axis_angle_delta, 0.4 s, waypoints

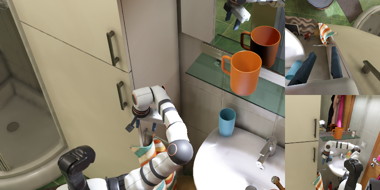R 352 -251 1113, 14 12 -98, 34 92 17, 54. Camera -756 -215 2631, 64 -4 -77, -16 -98 -9

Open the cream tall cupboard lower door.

position: 0.1 0.1 2.3; rotation: 0.30 -0.11 -0.95 27.6; gripper: 2.1
